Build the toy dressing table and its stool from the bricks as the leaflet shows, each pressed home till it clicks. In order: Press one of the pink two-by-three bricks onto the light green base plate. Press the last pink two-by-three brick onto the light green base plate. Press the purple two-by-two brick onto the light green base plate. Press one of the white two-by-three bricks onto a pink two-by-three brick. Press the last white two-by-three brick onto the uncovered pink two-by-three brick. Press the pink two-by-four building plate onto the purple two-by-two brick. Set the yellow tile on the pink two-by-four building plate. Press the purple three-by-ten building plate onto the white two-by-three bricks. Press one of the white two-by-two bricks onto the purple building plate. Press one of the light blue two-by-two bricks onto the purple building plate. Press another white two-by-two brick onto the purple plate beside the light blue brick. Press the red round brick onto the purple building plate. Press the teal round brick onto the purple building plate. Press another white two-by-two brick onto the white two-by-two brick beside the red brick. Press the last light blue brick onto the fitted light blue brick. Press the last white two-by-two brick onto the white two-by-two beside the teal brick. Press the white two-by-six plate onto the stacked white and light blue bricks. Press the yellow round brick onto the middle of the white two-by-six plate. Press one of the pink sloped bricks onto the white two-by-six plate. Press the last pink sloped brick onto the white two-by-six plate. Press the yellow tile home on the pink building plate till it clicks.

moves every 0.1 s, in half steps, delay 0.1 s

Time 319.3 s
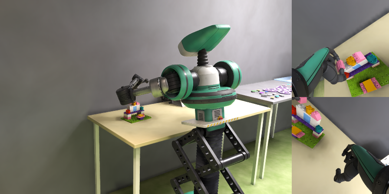C515 R541654768500600500434500576031t516515607i516578608m506544574r490540566l478539559e644610757 L472649751499600501567501426016t517475607i517433608m506455563r490458556l478458551e473611648

hold
hold
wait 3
L505504504
L510508508
L511512510
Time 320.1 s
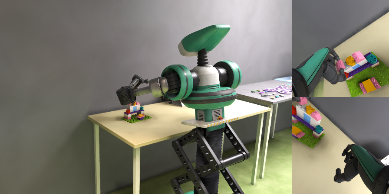C515 R541654768500600500434500576031t516515607i516578608m506544574r490540566l478539559e644610757 L473650752499600501567501426016t517475607i517433608m506455563r490458556l478458551e473611649

L510512508
L505510504
L504508502
L501508502
L504510502
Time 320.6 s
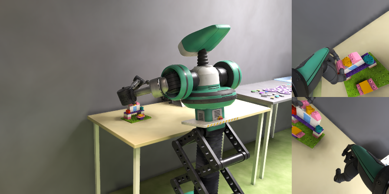C515 R541654768500600500434500576031t516515607i516578608m506544574r490540566l478539559e644610757 L475652753499600500567501426016t517475607i517433608m506455563r490458556l478458551e474612650

L502508503
L500506504
L501504502
L502504499
L502504496
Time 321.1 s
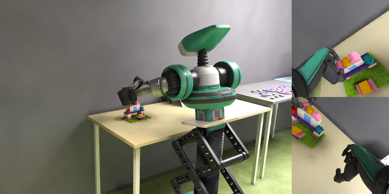C515 R541654768500600500434500576031t516515607i516578608m506544574r490540566l478539559e644610757 L475653754499600501567501426016t517475607i517433608m506455563r490458556l478458551e475613651

L502506496
hold
L500508500
L500516500
L500524500
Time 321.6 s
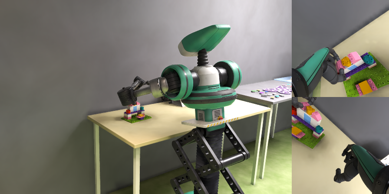C515 R542654768500600500434500576031t516515607i516578608m506544574r490540566l478539559e644610757 L475653753499600501567501426016t517475607i517433608m506455563r490458556l478458551e475613651

L500530500
L497534499
L497532499t499488496r500499499l500500499
Lt501488496
L498518501
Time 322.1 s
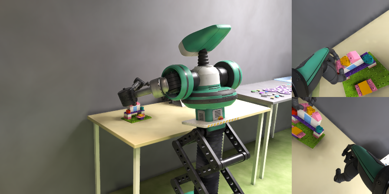C515 R542654768500600500434499575031t516515607i516578608m506544574r490540566l478539559e644610757 L475655753499600502567502426016t517475606i517433607m506455563r490458556l478458551e475614650

L500508500
L500506500
hold
hold
hold
hold
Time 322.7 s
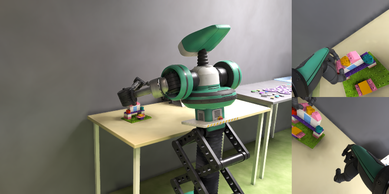C515 R542654768500600500434500576031t516515607i516578608m506544574r490540566l478539559e644610757 L475654753499600501567501426016t517475607i517433608m506455563r490457556l478458551e475614651

L500506500t500494498i501507498
Lt500499500i500501500
L500504500t500501500i500499500
L500502500t500502500i500498500
L498500501t500503500i500498500
L498494501t500504500i500497500
L500480500t499506500i499494500m500501504r500501504l501501503
L501464497500502500500t499504500m500502507r500501503l500501503
L498452482497510502500t499501500m500502507r500502507l501502506e484470489
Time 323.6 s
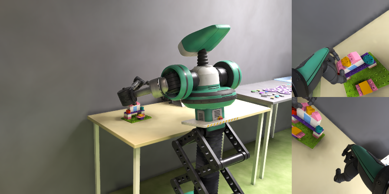C515 R541654768500600500434500576031t516515607i516578608m506544574r490540566l478539559e644610757 L475653753499600500567501426023t517480607i517428608m506456564r490458556l478459551e475613651

L495446465496518505500t500499500m500500506r500501504l500501503e477464470
L489454439494526506500m500499505
L488466418494532506500r500500502l500500502
L487482405494536509500
L495492407495536510500r500500502
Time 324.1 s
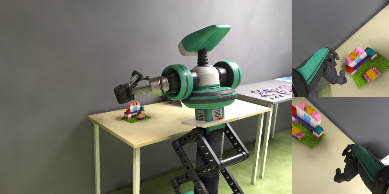C515 R541654768500600500434500576031t516515607i516578608m506544574r490540566l478539559e644610757 L473641742495600498553501415025t516481607i516425608m506457573r490459563l478460556e469607640

L520514436495534510500r500500502l501500502
L547536474494534509500
L563552515494536509500
L565554545496536509500r500500501
L563556557497534511500
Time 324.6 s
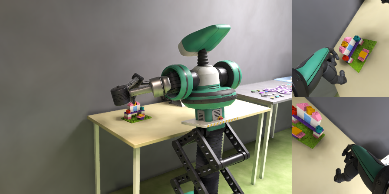C515 R542654768500600500434500576031t516515607i516578608m506544574r490540566l478539559e644610757 L480645730485599496525500403025t516481607i516425608m506456574r490459565l479461559e468606627

L560556557499534510500e512520558
L549556545501530509500
R502502499 L537554534501526509500
L520548518501516506500
L509538506501508502500
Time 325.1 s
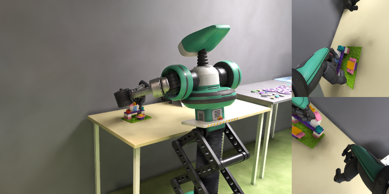C515 R541654768500600500434500575031t516515607i516578608m506544574r490540566l478539559e644610757 L493658743476597500497500400025t516481607i516425608m506456574r490459566l479461559e471613640

L500524500
L500514500
hold
L500504500
hold
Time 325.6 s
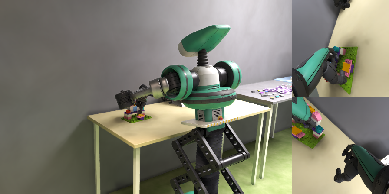C515 R542654768500600500434500576031t516515607i516578608m506544574r490540566l478539559e644610757 L494663744475597502494500400025t516481607i516425608m506456574r490459566l479461559e472615640

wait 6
L499506498t501495500i501506500
L499510498t501489500i501511500
L501514497t501489500i501512500
L501514497500502500500
L501514497t501495500i501505500
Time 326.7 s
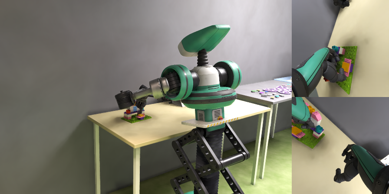C515 R542654768500600500434500576031t516515607i516578608m506544574r490540566l478539559e644610757 L494665744476597502494500400012t517472607i517435608m506456574r490459566l479461559e472615640

L499512498t500496500i500503500
L500512500t500505499i501503499
L500512500t500500497i501507497m500500498r500500498l500500498
L500512500t500499500i500501500m500500501r500501500l500501500
L500512500m500500501l500500501
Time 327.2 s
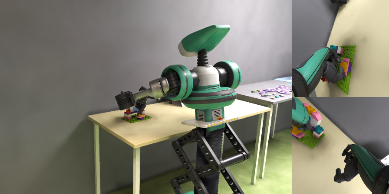C515 R542654768500600500434500576031t516515607i516578608m506544574r490540566l478539559e644610757 L493668743476597502493500400006t518470606i519441607m506456573r490459566l479461559e473616639

L500512500t500499501i500498501r500500501
L500512500t500497498i500503498m500500499r500499499l500500499
L500518500t500499500i500499500m499500500r500499500l501500500
L500526500m499500500
L501534497i499497502m500500501r500500501
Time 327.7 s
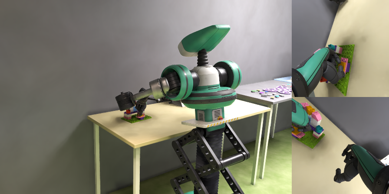C515 R542654768500600500434500576031t516515607i516578608m506544574r490540566l478539559e644610757 L493670744476597502493500400001t518465605i519443606m506457574r490460565l479461559e473617639

L501540497498500501500i499497503
L501542497i499496504
L501538497i499496504
L501524497t501499501i500499502m500500498r500500499l500500499
L501508497t501498501i500500502m500500497r500500497l500500497
